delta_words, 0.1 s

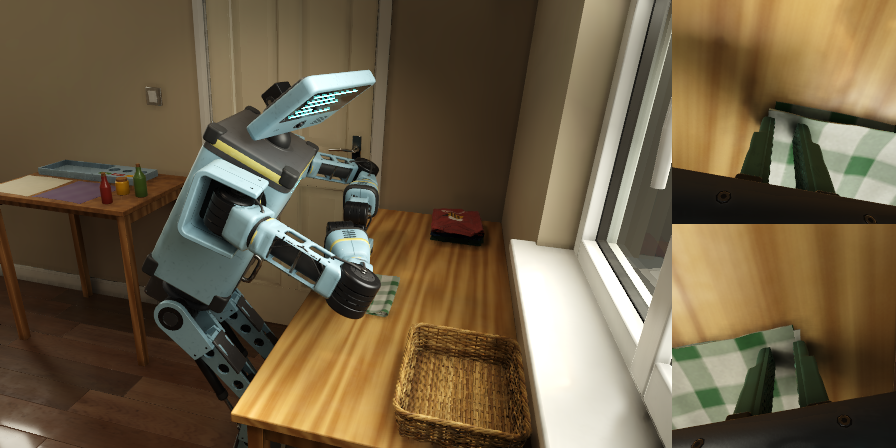R 28 721 1231, 0 100 0, -97 0 25, 19. L 77 721 1401, 0 100 0, 96 0 -27, 19. Base. Camera 1508, 1 37 93, 100 -3 0

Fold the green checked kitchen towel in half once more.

R down 1 close 5 L down 1 close 5
